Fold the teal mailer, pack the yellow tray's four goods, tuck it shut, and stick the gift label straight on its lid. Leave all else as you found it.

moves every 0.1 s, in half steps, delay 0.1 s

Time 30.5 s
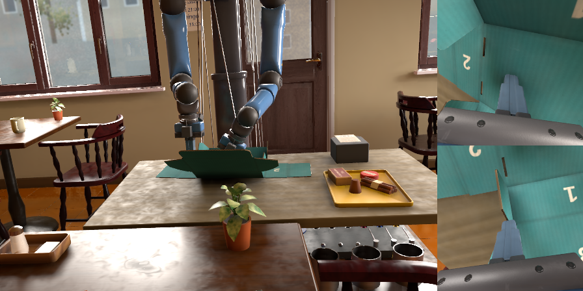C515 R467599582498599486598500482000e454545671 L489619607450586509584551483000e548547672

R508510549482500504500
R508518545482500504500
R506524541482500504500
R506528535486500502500
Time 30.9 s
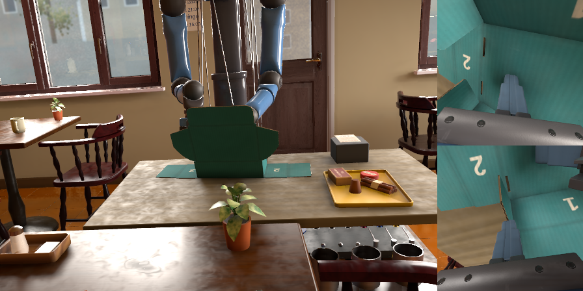C515 R469599593495595470598500482000e452549689 L489619607450586509584551483000e548547672

R504528527488500503500 L501522506
R499524512492500502500 L503500505
R498518501 L508472507503500496540
L524438508503504496540
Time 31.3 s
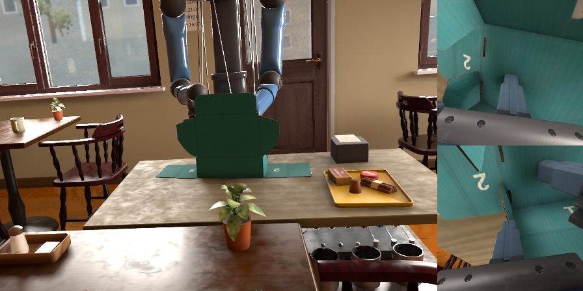C515 R470601598494593463598499482000e450550696 L489618608451587509585550483000e549548674

L538416504497510495540
L546432509490528483540
L552456511483546473539
L554468507480554467500
